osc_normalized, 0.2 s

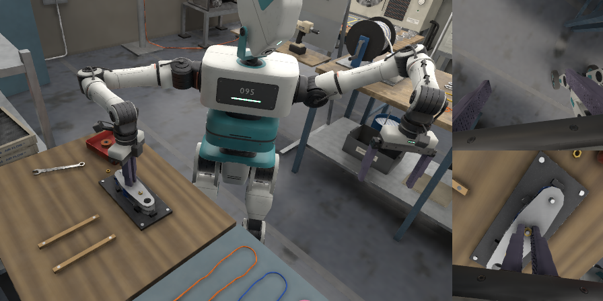R 382 -337 71, 0 0 -100, -98 21 0, 12. L 398 429 242, 0 0 -100, 0 -100 0, 128. Base. Camera 1155 -7 845, -79 -3 -61, -11 99 9

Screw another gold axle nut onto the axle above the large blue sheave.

[0.000, 0.000, 0.000, 0.007, 0.001, -0.479, 0.58, 0.000, 0.000, 0.000, 0.000, 0.000, 0.000, -1.00, 0.000, 0.000, 0.000]
